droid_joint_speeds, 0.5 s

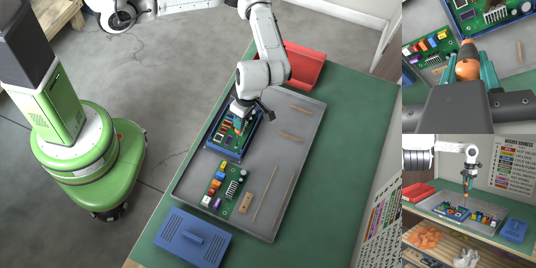R joints -38 86 92 106 -87 -90 136, 737 -116 207, -3 1 -100, 41 91 0, 31. Torso joints 517. Base. Camera 770 -750 1187, -13 49 -86, 97 24 -1

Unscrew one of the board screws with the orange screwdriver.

[0.00, -0.03, 0.02, -0.01, 0.03, 0.02, -0.02, 1.00, 0.000, 0.000, 0.000, 0.000]
